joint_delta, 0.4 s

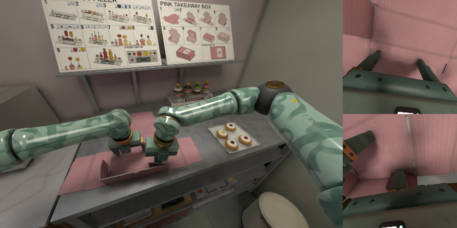R joints 110 30 -106 112 -109 73 -115, 457 -53 27, 2 24 -97, -9 -97 -24, 0. L joints 101 19 -97 93 101 -93 100, 559 44 17, 26 -2 -97, -8 -100 0, 100. Torso joints 232. Base. Head -18 35. Camera 195 -27 443, 78 -25 -57, -31 -95 0

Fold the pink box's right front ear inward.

R534585481486537534375500 L485501498493489512492500 T499 B500500500
